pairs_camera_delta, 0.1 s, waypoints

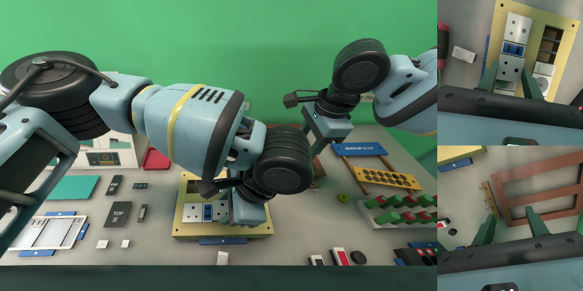R 235 2 421, 0 64 77, -2 -77 64, 55. L 14 145 359, -35 61 71, -2 -77 64, 43. Base. Head 0 50. Camera 448, 0 -64 -77

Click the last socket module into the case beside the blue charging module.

R: position x=+0 y=+0 z=+0 | L: position x=+0 y=+2 z=+2 rotation rx=+0.1 ry=+0.0 rz=-0.2 grip=-10 | base forward=+0 left=+0 turn_left=+0.0 | head pan=+0.9 tilt=-0.4
